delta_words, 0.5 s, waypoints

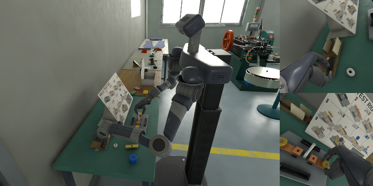R -10 763 1058, 0 100 -1, -97 0 25, 17, tips 5 31 123, 24 60 125, 8 66 125, -10 40 61, -21 40 56. L -245 755 736, 0 100 0, 60 0 -80, 25, tips 15 -27 124, 24 -67 125, 6 -67 125, -10 -40 66, -21 -39 59. Base. Camera 805, -1 47 88, 100 2 0

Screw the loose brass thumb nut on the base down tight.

R up 1 away 4 tipaway 1 cw 5 close 15t507510498i500496499m500494498r500501498l500500498 L right 1 tipaway 0 close 1t500500500i500500500m500500500r500500499l500500499 B500500500
